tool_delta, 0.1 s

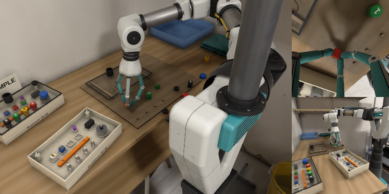R -63 660 752, -5 99 -9, 79 -1 -61, 12, tips 0 -24 200, 5 4 200, -6 4 200. Base. Camera 711, 0 64 77, 100 0 0

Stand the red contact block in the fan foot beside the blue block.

R501499503500455500488t500504499i498497499m501497499 B500500500
